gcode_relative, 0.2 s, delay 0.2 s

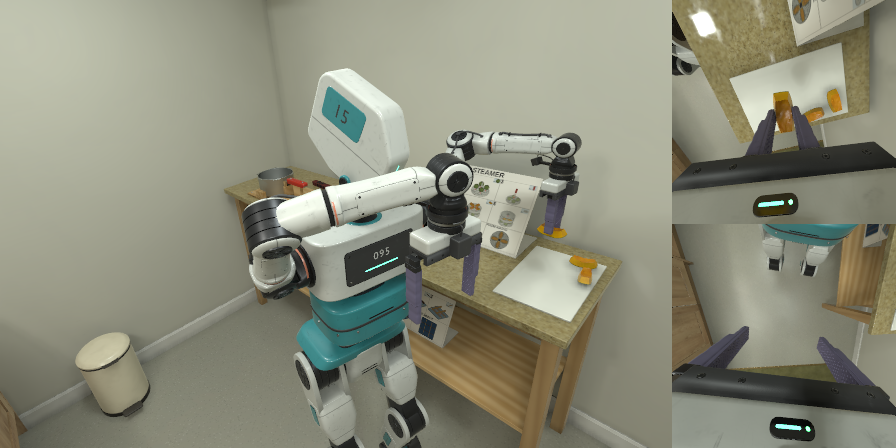R 372 -20 318, 0 0 -100, 0 100 0, 128. L 216 601 202, 1 0 -100, -9 100 0, 31. Base. Camera 789 -461 800, -79 42 -45, 51 86 -9

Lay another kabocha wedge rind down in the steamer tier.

T2 G91 G1 X-0.6 Y0.0 Z0.4 A0.0 B0.0 C0.0 S0.0
